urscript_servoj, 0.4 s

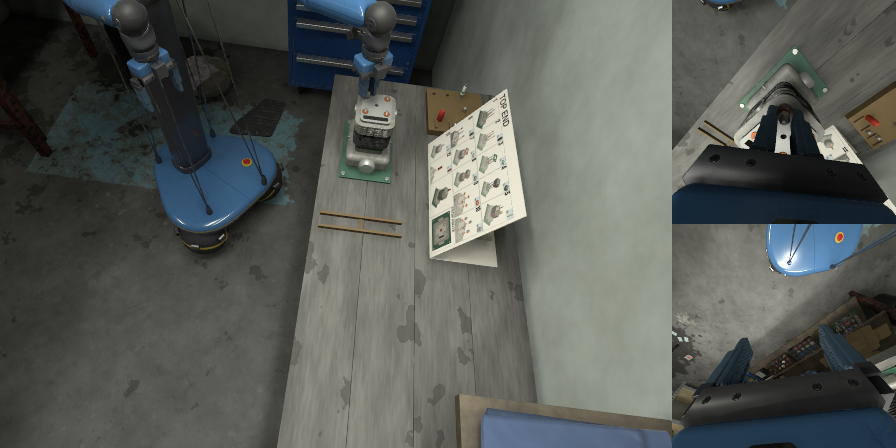R joints 3 -40 143 0 -98 -3, 218 -222 192, 10 0 -99, 0 100 0, 94. L joints -7 37 65 0 -101 -16, 641 149 212, 0 0 -100, 39 92 0, 22. Torso joints 835. Base. Camera 1076 -697 1046, -25 45 -86, 80 60 8
servoj([0.0549, -0.6917, 2.4988, 0.0060, -1.7044, -0.0529]) # right
rq_move(0) # right
servoj([-0.1200, 0.6385, 1.1294, -0.0046, -1.7671, -0.2814]) # left
rq_move(195) # left
set_torso([0.835])
set_base([0.000, 0.000, 0.0000])

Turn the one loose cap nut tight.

servoj([-0.1191, 0.6342, 1.1370, -0.0032, -1.7662, 0.6595]) # left
set_base([0.000, 0.000, 0.0001])
